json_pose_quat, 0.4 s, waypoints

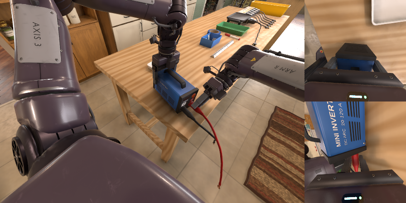R 460 89 38, -71 28 -65, 61 -21 -76, 24. L 496 279 72, 0 0 -100, 95 -33 0, 90. Camera 116 49 425, 50 40 -77, 62 -78 0
{"right": {"position": [0.460, 0.089, 0.038], "rotation": [0.349, -0.742, -0.522, 0.233], "gripper": 0.024}, "left": {"position": [0.496, 0.279, 0.072], "rotation": [0.001, 0.814, 0.581, -0.001], "gripper": 0.090}}

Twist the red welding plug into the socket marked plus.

{"right": {"position": [0.457, 0.090, 0.036], "rotation": [0.339, -0.748, -0.524, 0.225], "gripper": 0.036}, "left": {"rotation": [0.002, 0.814, 0.581, 0.000], "gripper": 0.060}}
